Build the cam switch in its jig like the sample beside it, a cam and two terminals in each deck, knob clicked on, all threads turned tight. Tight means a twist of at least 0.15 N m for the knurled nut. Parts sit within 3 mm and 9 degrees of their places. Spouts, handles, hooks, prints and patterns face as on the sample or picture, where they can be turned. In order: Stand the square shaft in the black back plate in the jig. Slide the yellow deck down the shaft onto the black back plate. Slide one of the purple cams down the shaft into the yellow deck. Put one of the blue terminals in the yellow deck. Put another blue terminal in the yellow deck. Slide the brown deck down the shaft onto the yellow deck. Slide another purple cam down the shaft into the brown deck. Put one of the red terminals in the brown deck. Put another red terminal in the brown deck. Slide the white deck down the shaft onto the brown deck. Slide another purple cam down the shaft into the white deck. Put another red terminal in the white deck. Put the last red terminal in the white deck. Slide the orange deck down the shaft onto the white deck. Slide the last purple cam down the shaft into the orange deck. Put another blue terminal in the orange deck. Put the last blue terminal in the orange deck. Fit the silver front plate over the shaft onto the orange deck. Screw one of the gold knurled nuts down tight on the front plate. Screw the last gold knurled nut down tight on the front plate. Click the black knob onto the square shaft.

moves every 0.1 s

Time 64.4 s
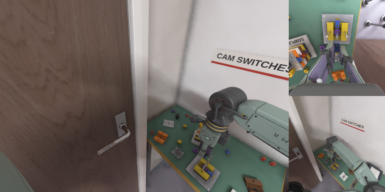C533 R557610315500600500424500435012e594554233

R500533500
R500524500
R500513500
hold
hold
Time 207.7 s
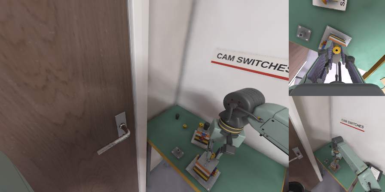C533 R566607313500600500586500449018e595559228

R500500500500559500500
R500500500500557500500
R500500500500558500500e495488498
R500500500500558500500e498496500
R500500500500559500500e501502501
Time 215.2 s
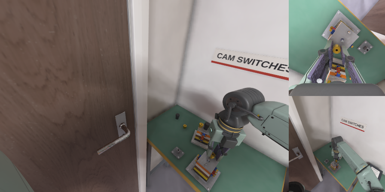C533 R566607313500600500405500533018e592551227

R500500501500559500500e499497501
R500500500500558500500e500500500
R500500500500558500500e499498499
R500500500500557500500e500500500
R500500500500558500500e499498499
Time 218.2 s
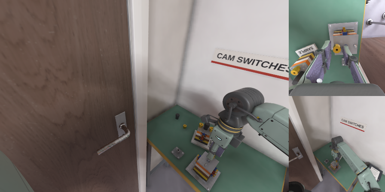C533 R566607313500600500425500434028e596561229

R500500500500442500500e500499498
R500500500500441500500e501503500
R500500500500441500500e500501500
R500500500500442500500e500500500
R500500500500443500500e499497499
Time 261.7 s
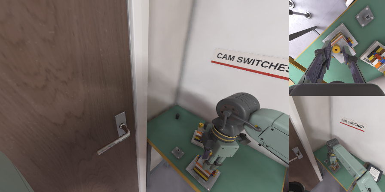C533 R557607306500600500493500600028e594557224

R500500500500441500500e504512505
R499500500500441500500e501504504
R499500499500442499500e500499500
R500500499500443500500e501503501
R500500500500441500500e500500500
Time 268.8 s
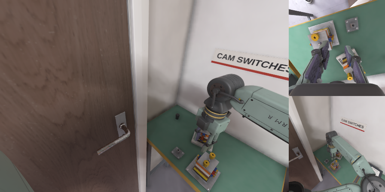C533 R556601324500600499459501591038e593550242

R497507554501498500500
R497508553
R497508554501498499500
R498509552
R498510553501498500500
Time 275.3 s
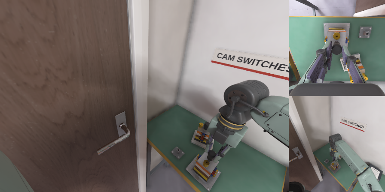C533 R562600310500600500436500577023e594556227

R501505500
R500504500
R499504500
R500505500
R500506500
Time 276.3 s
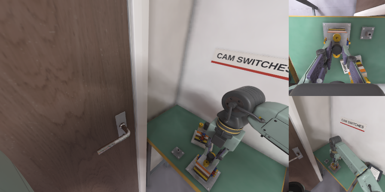C533 R562604310500600500436500577023e594558227

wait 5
R500502500
R500504500
R500506500
R500507500
R500509500
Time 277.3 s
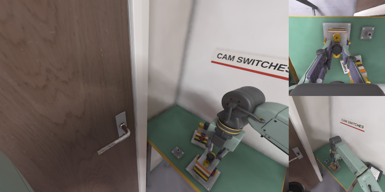C533 R562604310500600500436500577023e594558227

R500511500
R500513500
R500514500
hold
R500512500
R500507500
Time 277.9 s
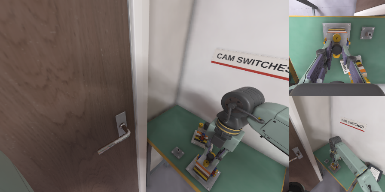C533 R562605310500600500436500577023e595558227

R500502500
R500501500
R500501500
hold
hold
R500501500500500500511
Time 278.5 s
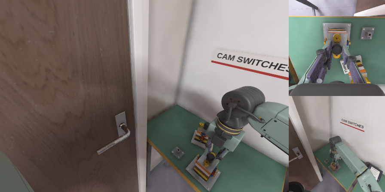C533 R562604309500600500436500577023e594557226

hold
hold
hold
hold
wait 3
R500491500
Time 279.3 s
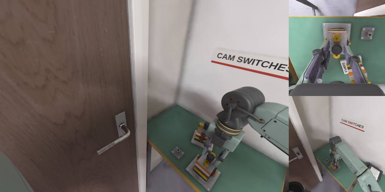C533 R562605309500600500436500577034e594557226

R500482500500500500536
R498470497
R495463494
R492459490
R489461486
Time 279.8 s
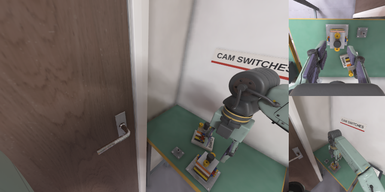C533 R560589307500600500436500577055e592550225

R488467484
R489474484
R490482487
R493489491
R496494495
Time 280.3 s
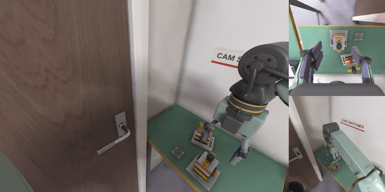C533 R554576300500600500436500577070e588544221

hold
hold
hold
hold
hold
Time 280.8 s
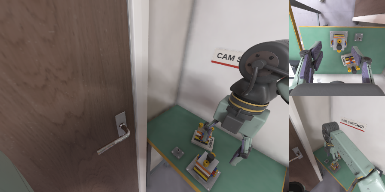C533 R554576299500600500436500577070e588544221

hold
hold
hold
hold
hold
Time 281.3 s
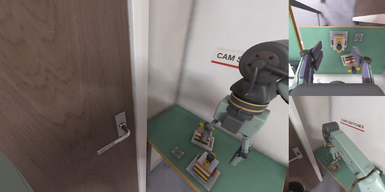C533 R554576300500600500436500577070e588544221

done
